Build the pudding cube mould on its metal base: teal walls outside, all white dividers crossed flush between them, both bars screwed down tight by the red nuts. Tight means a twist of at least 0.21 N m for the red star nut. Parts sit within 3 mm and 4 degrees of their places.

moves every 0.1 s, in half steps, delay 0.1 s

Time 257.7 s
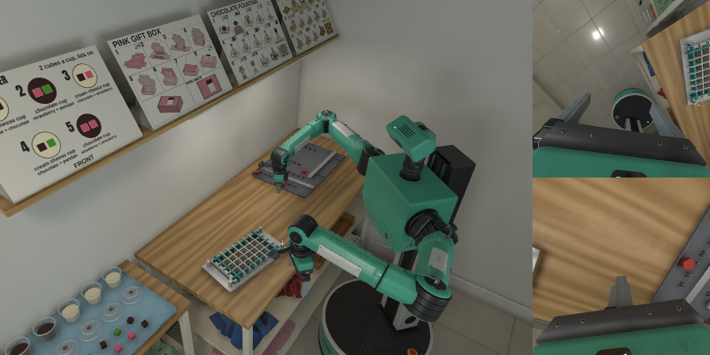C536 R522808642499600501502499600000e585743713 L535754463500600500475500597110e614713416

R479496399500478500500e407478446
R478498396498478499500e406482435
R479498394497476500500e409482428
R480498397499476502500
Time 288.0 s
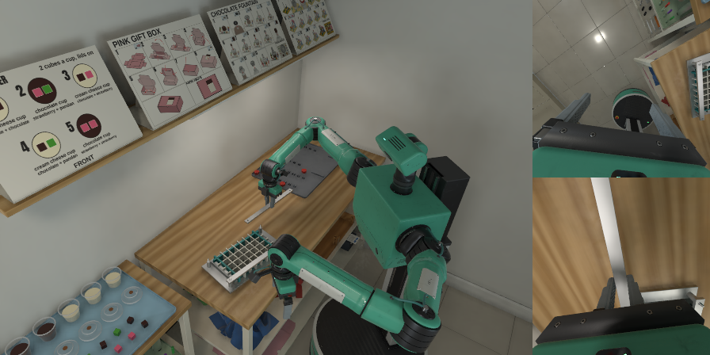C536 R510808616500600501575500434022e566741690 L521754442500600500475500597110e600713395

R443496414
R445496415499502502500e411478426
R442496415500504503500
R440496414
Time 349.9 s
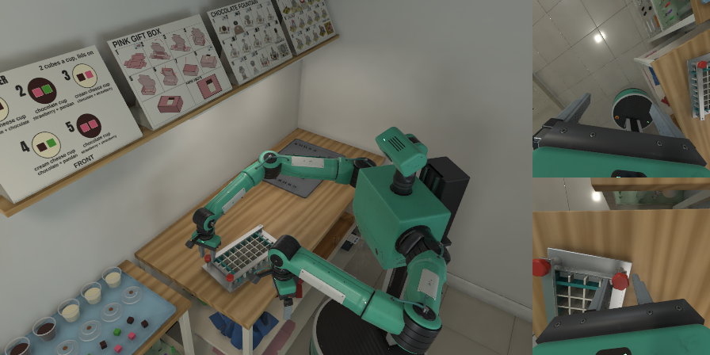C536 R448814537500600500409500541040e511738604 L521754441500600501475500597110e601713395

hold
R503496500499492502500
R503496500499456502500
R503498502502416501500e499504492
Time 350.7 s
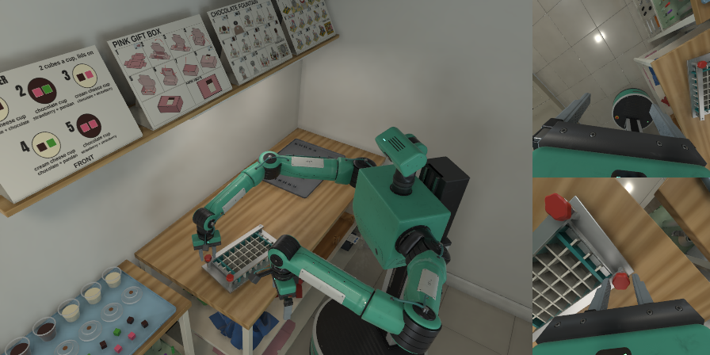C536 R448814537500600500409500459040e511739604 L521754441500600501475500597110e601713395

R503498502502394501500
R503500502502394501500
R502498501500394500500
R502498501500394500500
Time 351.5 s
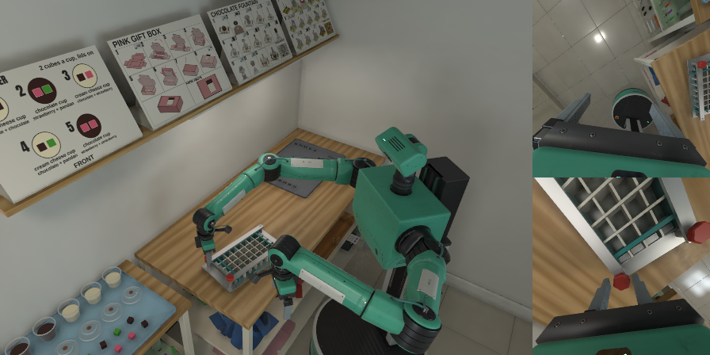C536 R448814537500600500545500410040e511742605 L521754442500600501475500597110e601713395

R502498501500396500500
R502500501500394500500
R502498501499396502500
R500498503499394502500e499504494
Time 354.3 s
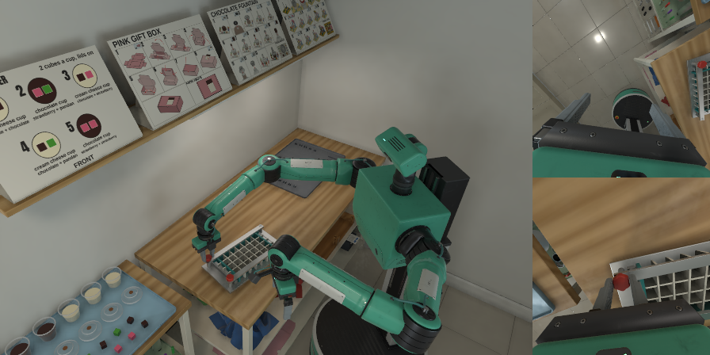C536 R448814537499600500581500559030e511744605 L521754442500600501475500597110e601713395

R502498501500606500500
R502498501500606500500e501494493
R502498501500604500500
R502498501500604500500
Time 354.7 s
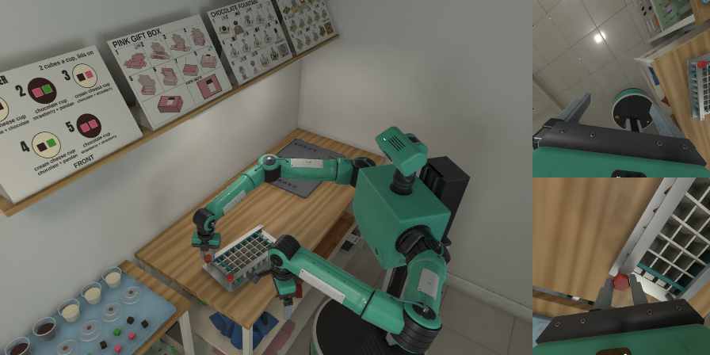C536 R448814537500600500599500483030e511744605 L521754442500600501475500597110e601712395

R500498503500606500500
R500498503499606502500
R500498503499606502500
R500498503500606500500
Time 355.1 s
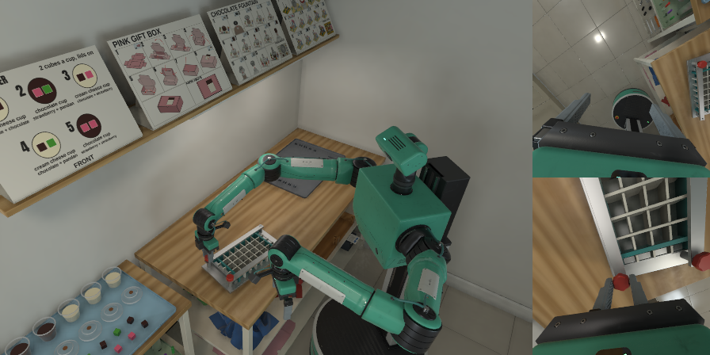C536 R448814537499600500556500417030e511743605 L521754441500600501475500597110e601712395

R500498503498608499500
R500498503500606500500e502494491
R500498503500604500500
R500498503500606500500
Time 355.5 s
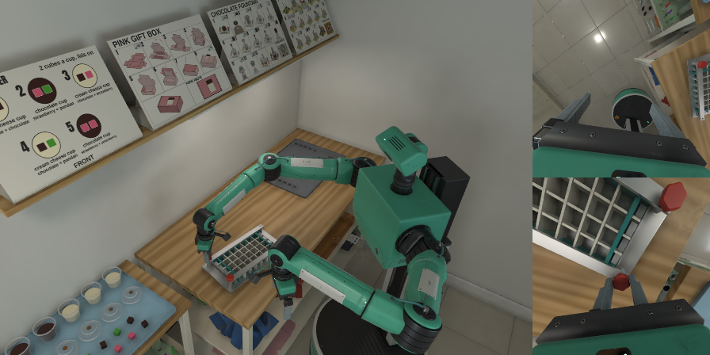C536 R448814537500600500479500402030e511742605 L521754441500600501475500597110e601712395

R500498503500608500500
R500498503500608500500
R500498503500604500500
R500498503500606500500
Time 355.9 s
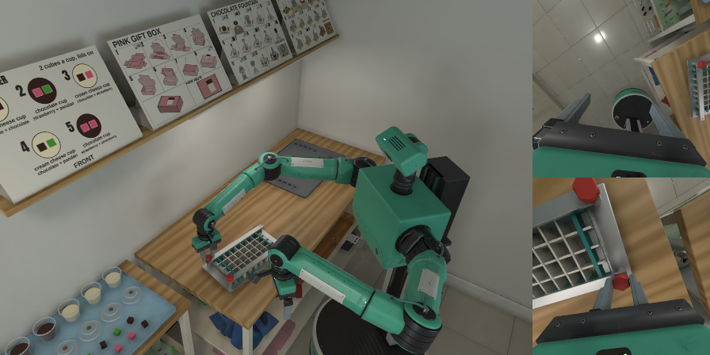C536 R448814537500600500415500448030e511740604 L521754441500600501475500597110e601712395

R500498503500606500500
R502498504500606500500e500492490
R502498504500600500500
R502498504500562500500
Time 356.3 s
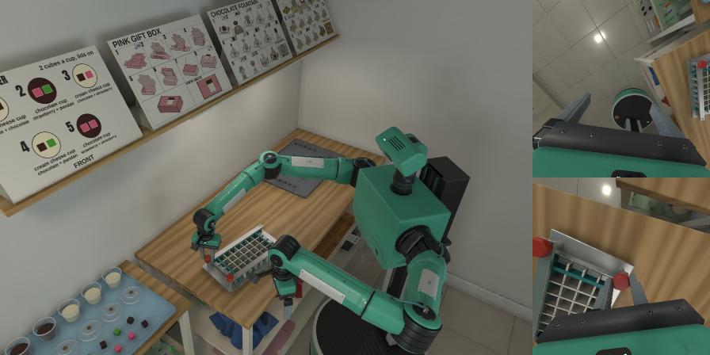C536 R448814537499600500403500525030e511739604 L521754441500600501475500597110e601713395

hold
hold
hold
R502498504500500500510
hold
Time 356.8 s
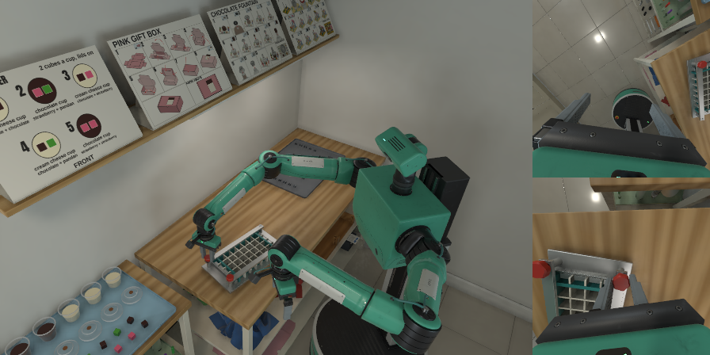C536 R448814537499600500409499542030e512738604 L521754441500600501475500597110e601713395

hold
R502498501
R502498501500476500500
R502498501500432500500
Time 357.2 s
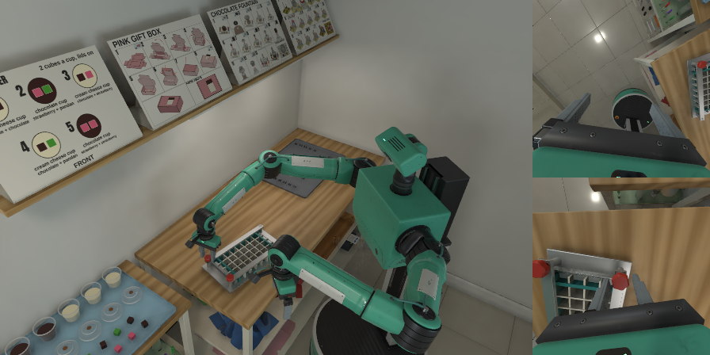C536 R448814537499600500409499542040e512738604 L521754442500600501475500597110e601713395

R502498501500404500500
R503498500500394500500
R503498502502394501500
R503498502502396501500
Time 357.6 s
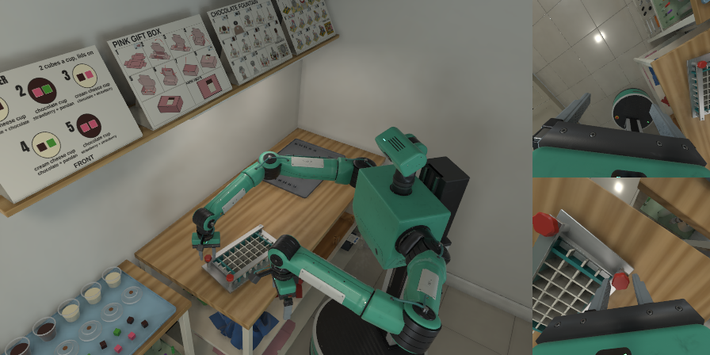C536 R448814537500600500402500480040e511740604 L521754441500600501475500597110e601713395

R503500502500396500500
R502500501500394500500
R502498501499396502500
R502498501500394500500e501506493
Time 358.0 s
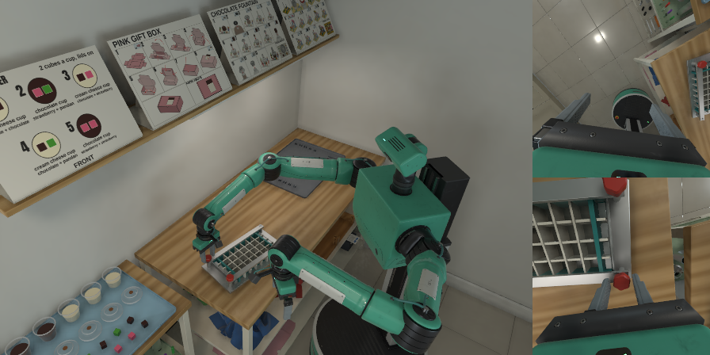C536 R448814537500600500446500416040e511741605 L521754441500600501475500597110e601713395

R502498501500394500500
R503496500500394500500
R503498502500394500500
R503498502499394502500
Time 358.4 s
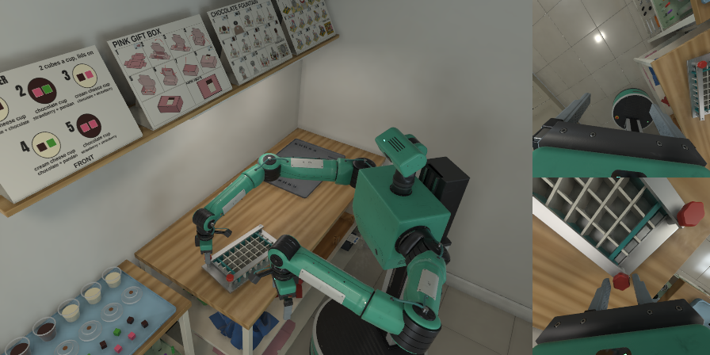C536 R448814537500600500524500403040e511742605 L521754441500600501475500597110e601713395

R502498501499394502500
R502498501502394501500
R502498501502394501500e500500490
R502498501500396500500
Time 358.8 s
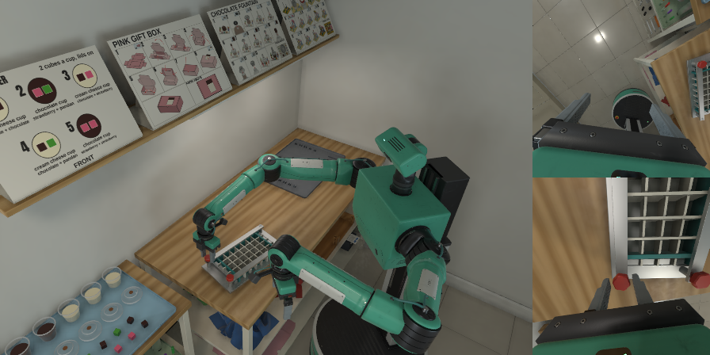C536 R448814537499600500587501450040e511744605 L521754442500600501475500597110e601713395

R502498501500396500500
R503500502500394500500
R500498503500394500500
R502498501500396500500
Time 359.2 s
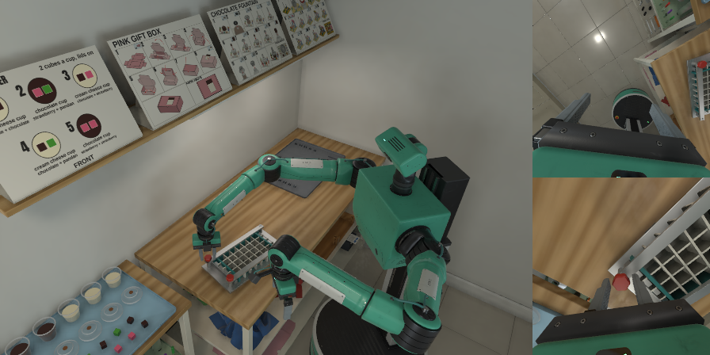C536 R448814537499600500596501528040e511744605 L521754441500600501475500597110e601713395

R502498501500396500500
R503498502500396500500
R503498502500394500500
R502498501502394501500
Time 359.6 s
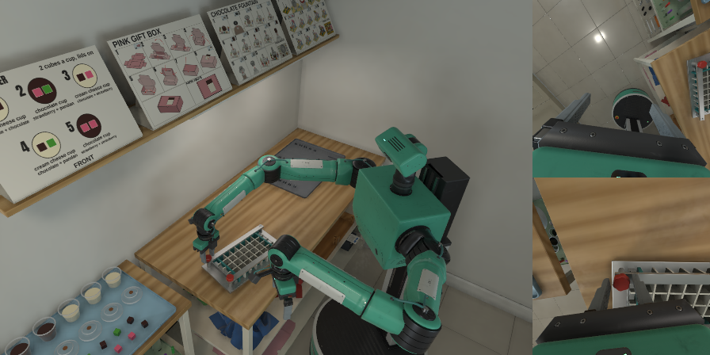C536 R448814537499600500547500588040e511745606 L521754441500600501475500597110e601713395

R502498501502420501500
R503498500500460500500
hold
hold
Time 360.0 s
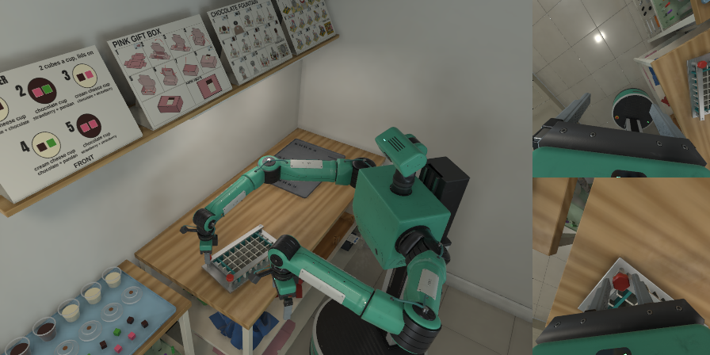C536 R448814537499600500491500600040e511746606 L521754441500600501475500597110e601713395

R503498502500500500460
hold
hold
hold
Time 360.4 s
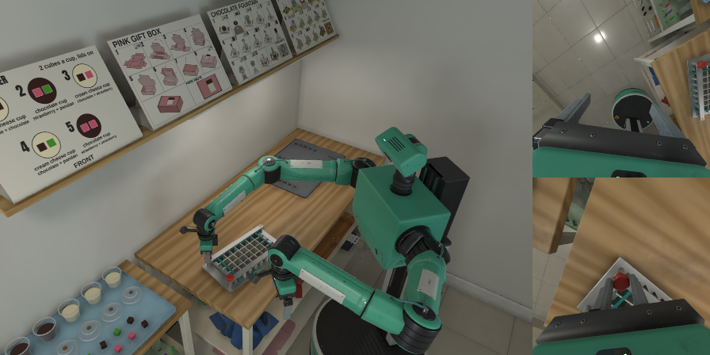C536 R448814537499600500491500600031e511746606 L521754441500600501475500597110e601713395

R500498503500508500500
R500498503500546500500e499496492 Le493502502
R500498503499586502500
R500498503499602502500
